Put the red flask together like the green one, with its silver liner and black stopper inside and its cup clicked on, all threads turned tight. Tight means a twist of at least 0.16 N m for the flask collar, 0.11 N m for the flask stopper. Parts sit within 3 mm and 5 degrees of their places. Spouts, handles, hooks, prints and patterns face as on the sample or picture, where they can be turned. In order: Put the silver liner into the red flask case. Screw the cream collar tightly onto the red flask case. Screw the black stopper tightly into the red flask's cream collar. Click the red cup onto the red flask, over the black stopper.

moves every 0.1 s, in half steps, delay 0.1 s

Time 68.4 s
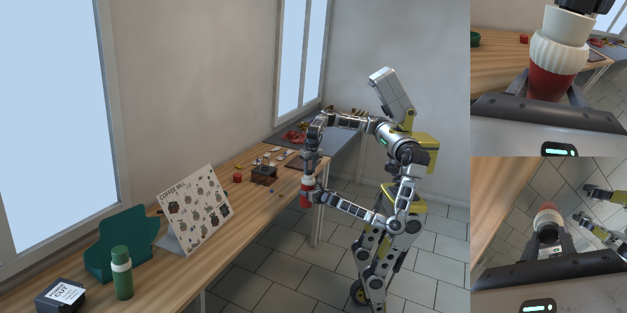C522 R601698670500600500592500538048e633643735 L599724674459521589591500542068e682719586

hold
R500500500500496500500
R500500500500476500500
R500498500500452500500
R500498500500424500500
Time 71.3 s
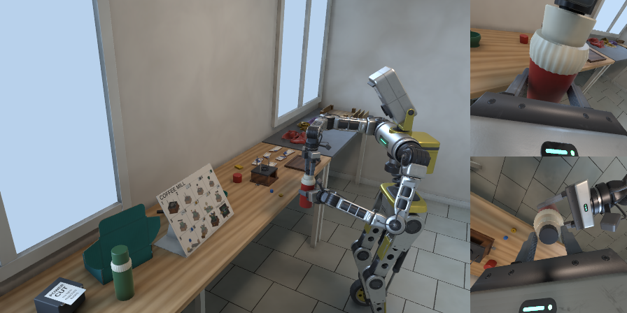C522 R601697670500600500535500406048e633648735 L599724674459521589591500542068e682719586

R500500500500438500500
R500500500500466500500
R500500500500488500500
hold
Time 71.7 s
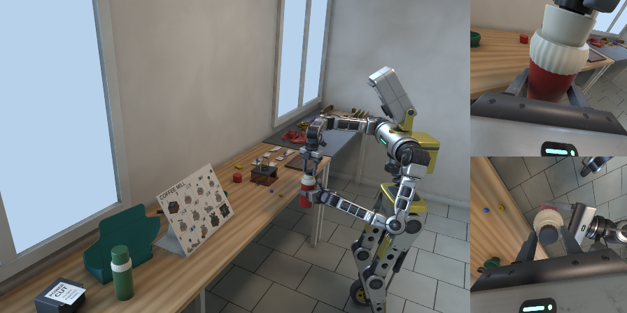C522 R601697670500600500574500433048e633648735 L599724674459521589591500542068e682719586

R500500500500500500480
hold
hold
hold
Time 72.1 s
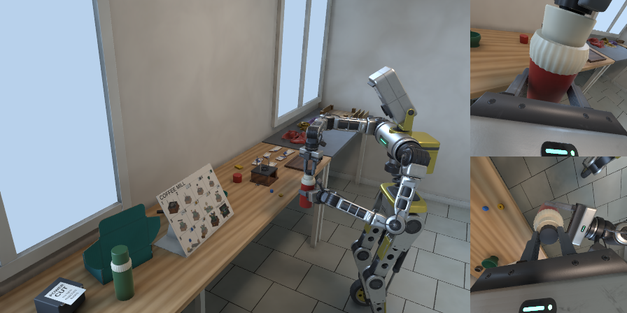C522 R601697670500600500575500434035e633648735 L599724674459521589591500542068e682719586

R500500500500504500500
R500500500500524500500
R500500500500546500504
R500500500500572500500
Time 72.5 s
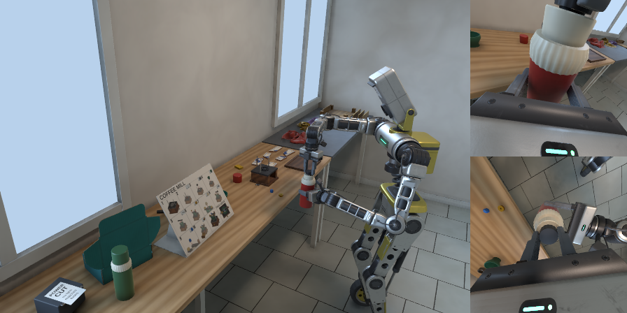C522 R601697670500600500572500431034e633648735 L599724674459521589591500542068e682719586

R500500500500590500500
R500500500500598500500e499490498
R500500500500598500500
R500500500500598500500
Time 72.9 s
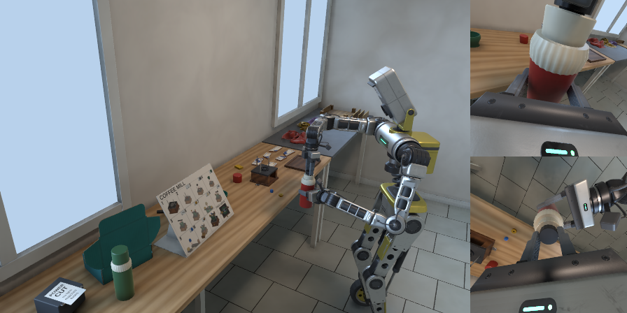C522 R601698670500600499514499401035e633647735 L599724674459521589591500542068e682719586

R500500500500600500500
R500500500502600499500
R500500500502600499500
R501500502500600500500
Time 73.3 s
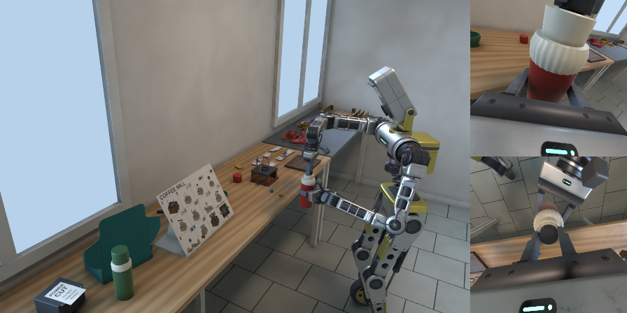C522 R601698670500600499444499417035e633647735 L599723674459521589591499542068e682719586

R501500502500598500500
R501500502502598499500
R502500499502600499500
R502500499500600500500
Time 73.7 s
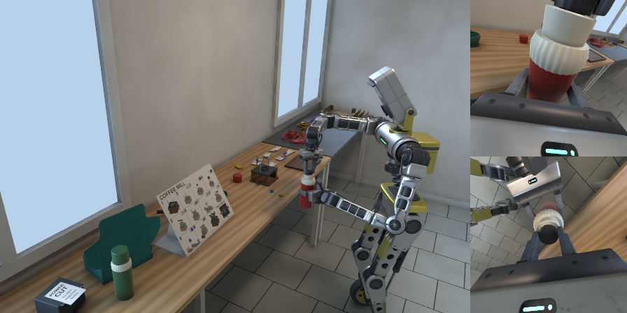C522 R601698670499600499403499478035e633646735 L599723674459521589591499542068e682719586

R500500500499598498500
R501500502499598498500
R503500501501600497500
R502500499501600497500
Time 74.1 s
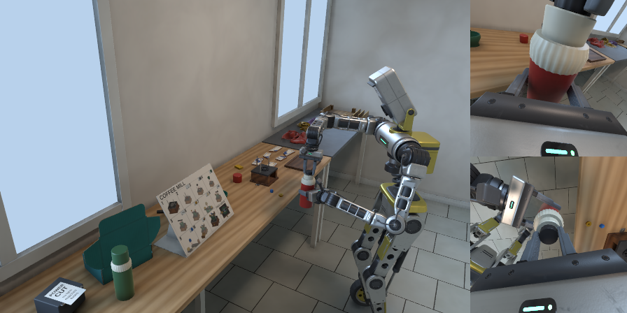C522 R601698670499600500409499541035e633646735 L599724674459521589591500542068e682719586

R502500499501596497500
R502500499500576500500
R502500499500556500500
R500500500499542498500
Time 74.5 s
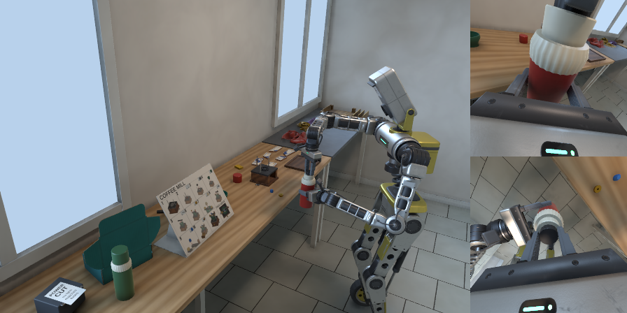C522 R601698670499600500463499593035e633645735 L600724674459521589591500542068e682719586

R500500500499532498500
R500500500500520500500
hold
hold
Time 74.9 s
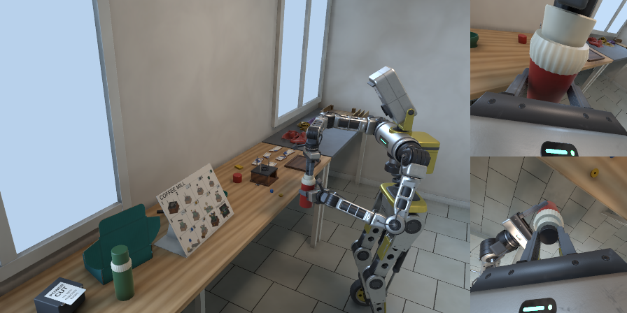C522 R601698670500600500485500599035e633645735 L600723674460521589591500541068e682719586

B501500500
B506500497
B515500493
B526500488
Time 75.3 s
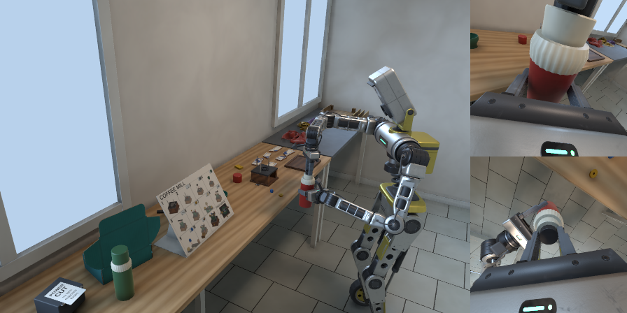C522 R601698671499600500485499599034e632645735 L599723674460521589591500540068e681719586

B537499483
B546499478
R499502503 B553499475
B559499472
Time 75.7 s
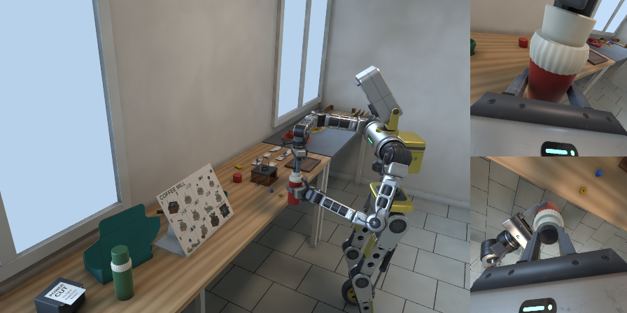C522 R583698679500600500491500600034e621645740 L582723682466521592594500535068e662719589

B563498470
B566498469
L498500501 B566498469
B565498469
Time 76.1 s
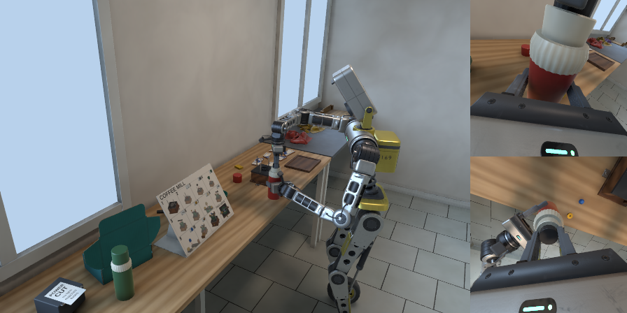C522 R557698693500600500500500600034e601645751 L556723697474521594596500526068e628719596

B562498470
B557498472
B551499476
B543499480
